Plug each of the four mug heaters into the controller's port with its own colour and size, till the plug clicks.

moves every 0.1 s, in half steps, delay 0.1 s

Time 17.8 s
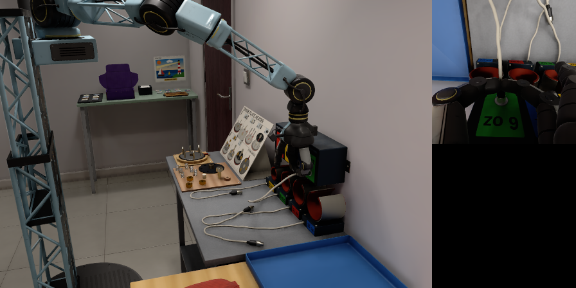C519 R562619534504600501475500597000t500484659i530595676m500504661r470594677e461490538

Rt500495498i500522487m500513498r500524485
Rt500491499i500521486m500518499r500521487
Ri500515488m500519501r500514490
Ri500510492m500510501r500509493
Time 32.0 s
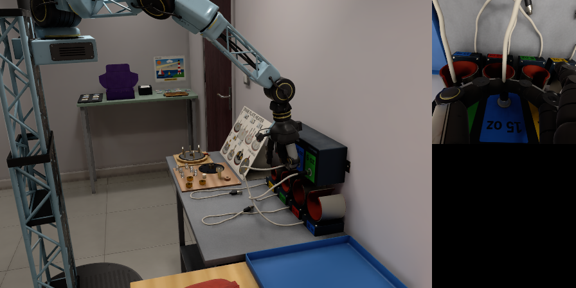C519 R558621552515599504474500597000t500489657i530595676m500507660r470594677e460479537

R527494508t500515490
R502502501500500500500
hold
hold
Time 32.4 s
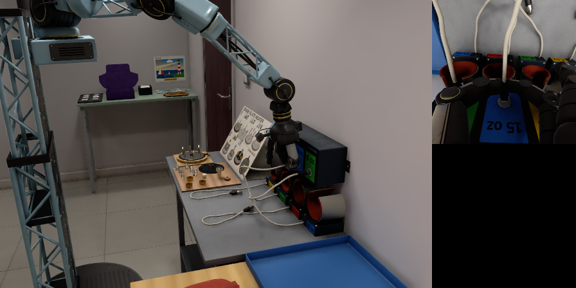C519 R558621552515599504474500597000t500490657i530595676m500507660r470594677e460479536

hold
R504500501
R506500499
hold
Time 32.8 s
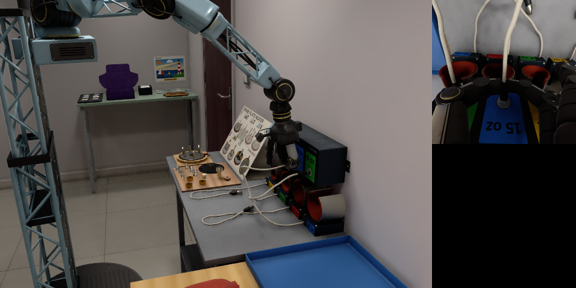C519 R558621552515599504474500597000t500490657i530595676m500507660r470594677e460479537

R503500500t500510493i500505497m500481486r500506497
R501500498t500498498i500517491m500497494r500517491
Rt500487502i500521488m500512499r500527483
Rt500485502i500519487m500516501r500522485
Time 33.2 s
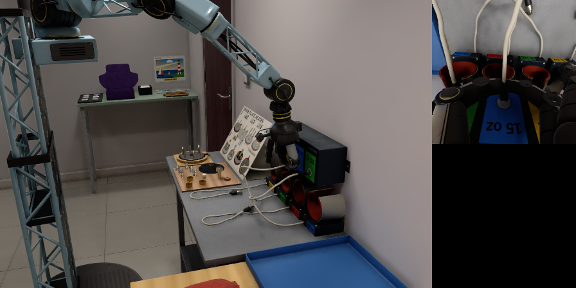C519 R558621552515599504474500597000t500488656i530606671m500508659r470605671e460479537

R498500499t500485503i500511491m500516501r500515489
R494498501t500499500i500505496m500506501
R491490498t500501500
R487480497t500499500i500506495m500501500
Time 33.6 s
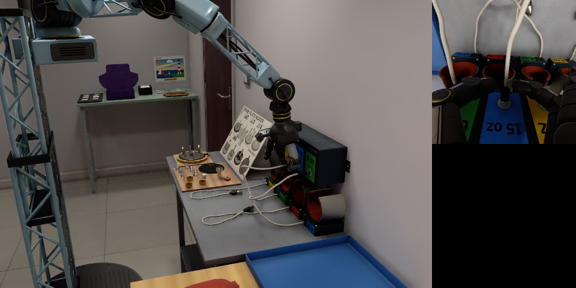C519 R557621552515599504474500597024t500476658i530616664m500523660r470624658e460479536

R482472497t500494500i500505496m500504500
R477468500i500504496
R473476519i500503497m500502500
R470492542502502501500
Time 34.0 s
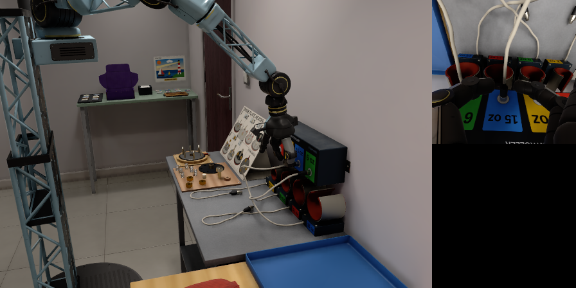C519 R553615552515599504474500597030t500473658i530623659m500526660r470624657e458472535

R466510567503506502500e508478519
R462522582505508504500
R457532586506508502500
R455538584506508502500
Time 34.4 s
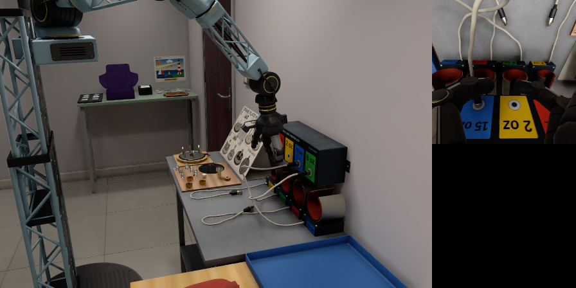C519 R546618566514599506479497598031t500472658i530624657m500526660r470624657e459466539

R450544578508510503500
R447550575508510503500
R442556566508508503500e522514537
R439560557506508502500e520520533
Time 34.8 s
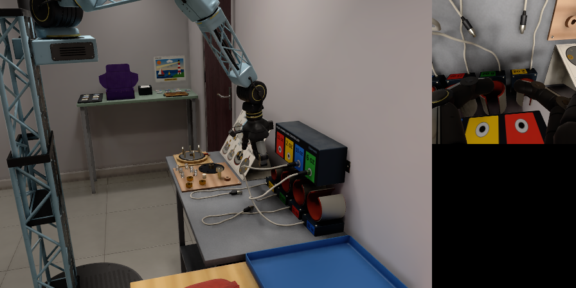C519 R535628583513599510486492599031t500472658i530624657m500526660r470624657e465465547

R436566541506510502500e518526529
R431570528508510503500e518530529
R427572512506508502500e519528535
R428572505504504501500e522528544
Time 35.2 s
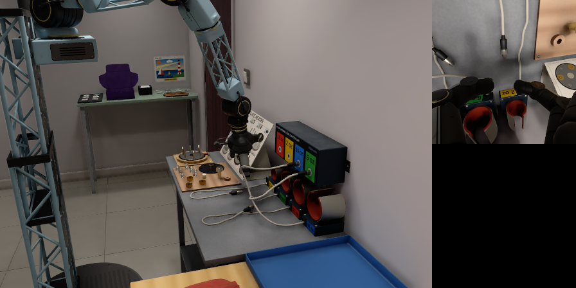C519 R521643591512598514493487599031t500472658i530624657m500526660r470624657e469470555

R430568502502502501500e525528557
R437564500
R452548501
R472528501
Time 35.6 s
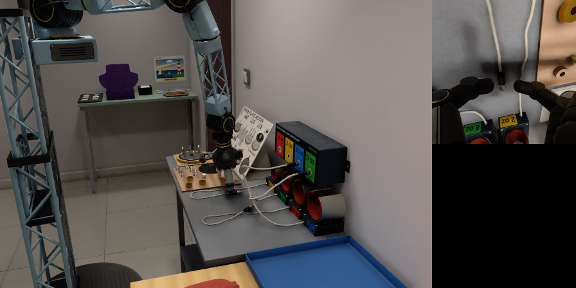C519 R507657592512598515495486599031t500472658i530624657m500526660r470624657e474476566

R486514499
hold
hold
hold
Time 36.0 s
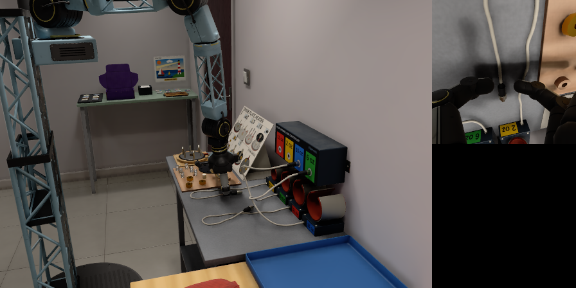C519 R505660592512598515495486599031t500472658i530625656m500526660r470624657e476479571

hold
hold
hold
hold
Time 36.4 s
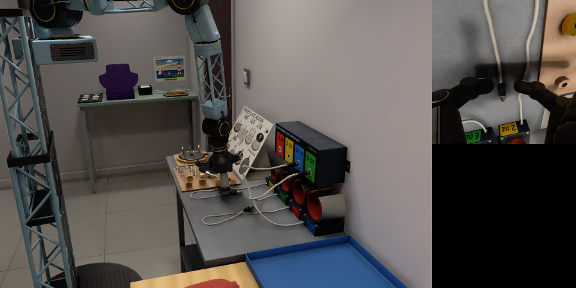C519 R505660592512598515494486599031t500472658i530625657m500526660r470624657e476479572

R498498499
hold
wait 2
R500502500t500504500m500497500
R504504501t500503500i500499501m500497499
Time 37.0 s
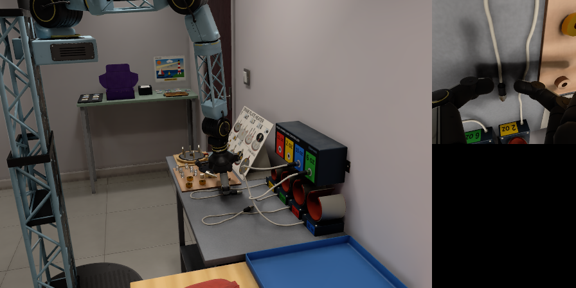C519 R505660592512598514494486599031t500472658i530625657m500526660r470624657e476478572

R506506502t500502500i500500501m500499500
R507508500500498500500m500499500
R507508500t500503499i500497503m500494498r500497503
R507506500501498498500t500499500i500499500m500499500r500500499
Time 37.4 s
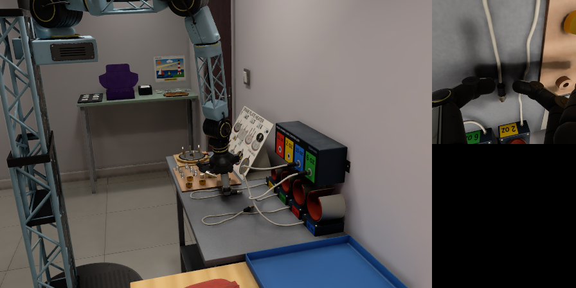C519 R506661592512598515494486599026t500474658i530625657m500524660r470624657e476480570

R506506502t500501500m500499500r500500499
R507506500500498500500i500503497m500502501
R507508500i500503497r500503497
R506508499i500503497r500503497
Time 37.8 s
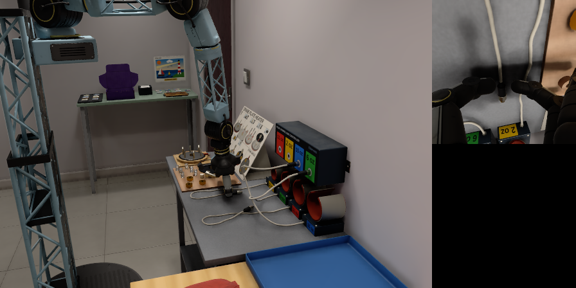C519 R507662592512598515493486599023t500475658i530620661m500522659r470620661e475482568

R506508502i500503497r500503497
R506508502i500503497
R504510501t500503500i500506495m500498500r500506495
R503510500t500505500m500495500
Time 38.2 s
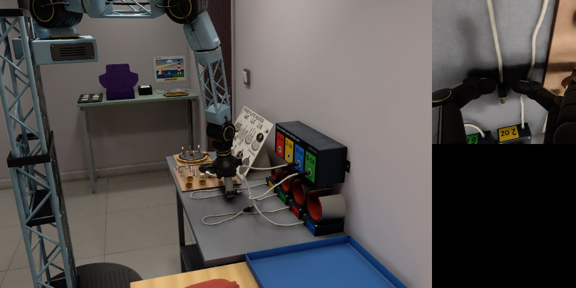C519 R508664592512598515493486599024t500475658i530619662m500522660r470618663e474485566

R502508501
R502506501m500495500r500503497
R500506503t500502501m500495501
R500506503t500502501m500495500
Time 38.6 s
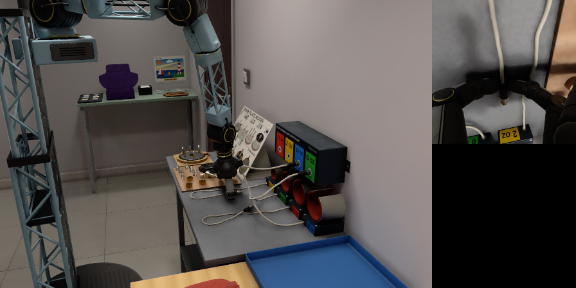C519 R509665592512598515493486599014t500480657i530624658m500518660r470624658e474486566

Rt500502501m500495500
R500508503t500499501m500499499
Rt500502499i500499501m500492496r500502498
Rt500508496i500496504m500483489r500499501
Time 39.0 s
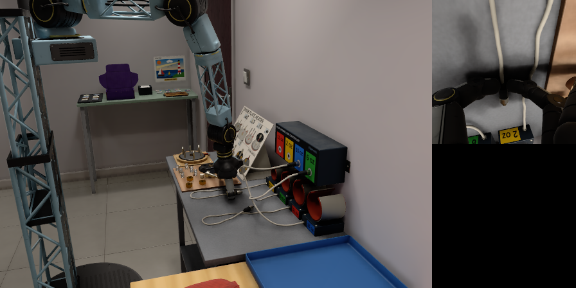C519 R509666592512598514493486599008t500482656i530624658m500514661r470621660e474487566

Rt500513493i500492507m500475483r500495504
Ri500491507m500477485r500492506
Rt500515493i500492506m500477485r500492506
Ri500492506r500492506
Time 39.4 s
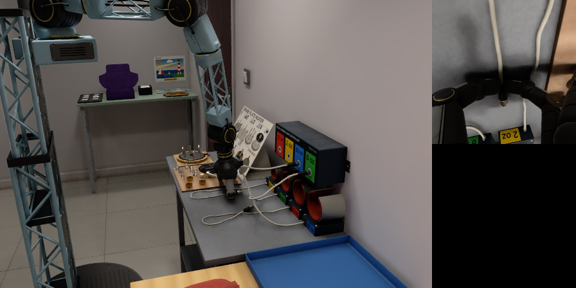C519 R509666592512598514493486599005t500482655i530617663m500511658r470616664e474487566

Ri500492505m500476485r500492505
Ri500492505r500495504
R499502502
R499492502t500516492i500492505m500475484r500497502
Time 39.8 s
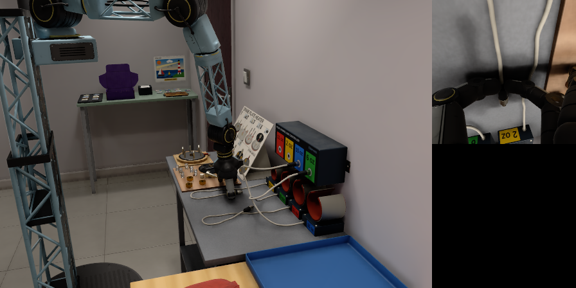C519 R509666592512598515493486599004t500483656i530613666m500510659r470607671e474487565

R502472501i500492505r500498501
R507446498498498499500i500492505
R519426495497494498500t500513493i500492505m500480487r500498501
R539420492492488497500t500510495i500491504m500484491r500495502
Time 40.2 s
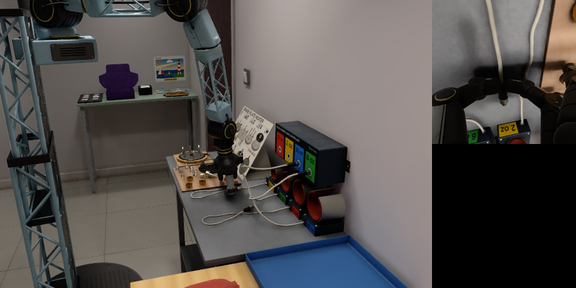C519 R510660592512598515492486599004t500483657i530605671m500510660r470605672e474481565

R557422488490484497500i500494503m500483490r500496502
R565426484488482496500t500512493m500481488r500497502
R567430476488482496500t500514492i500497501m500478486r500496501
R569436470490484497500t500515491i500498501m500476484r500498501
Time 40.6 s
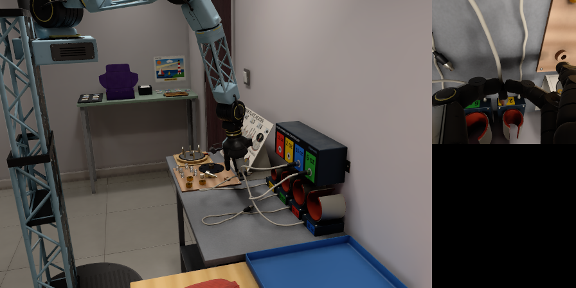C519 R521643590513599509481493598004t500483657i530597676m500510660r470601674e472468562

R569440460492488497500t500517490i500498501m500474482
R567444453496494499500r500497501
R563446450i500499500r500498500
R558452451r500498500
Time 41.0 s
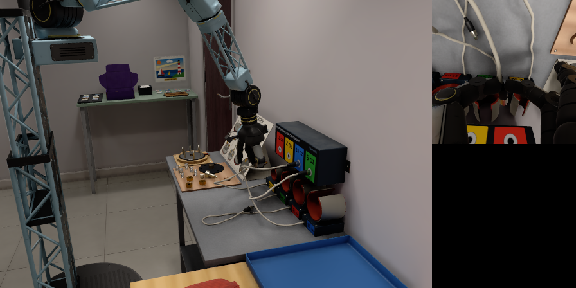C519 R535630581514599504472500596003t500484658i530595677m500511660r470598675e467465553

R550464458r500499500
R535476471
R519486485e492506484
R508492493
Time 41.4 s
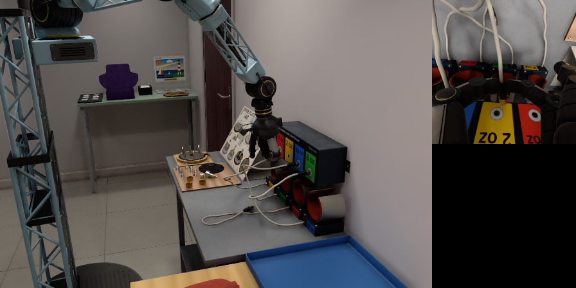C519 R545622572514599505472499596003t500484658i530594677m500511660r470595676e463467545

R501498496t500513493i500498501m500479487r500497501
Rt500510495i500496502m500484491r500495502
Rt500508496i500497501m500486493r500497502
R500500503i500500499m500486492r500500501
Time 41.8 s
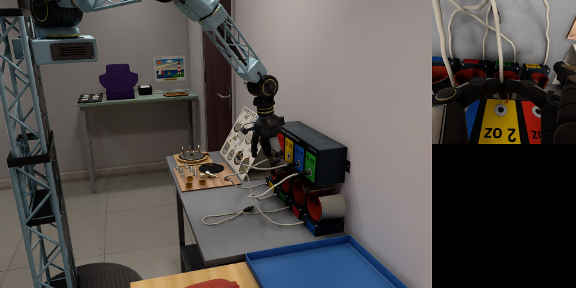C519 R546621571514599504472500596003t500484658i530592677m500511660r470593677e463467543

Ri500502499r500502499
R499500504
hold
hold
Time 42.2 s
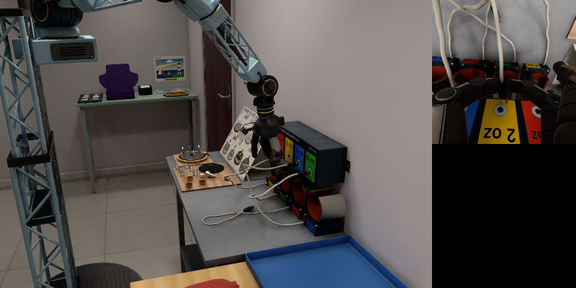C519 R546621571514599504473500596004t500484658i530593677m500511661r470593677e463467544

hold
R503500500500498500500i500501500r500501500
R504498498498498503500
R507496498498500506500
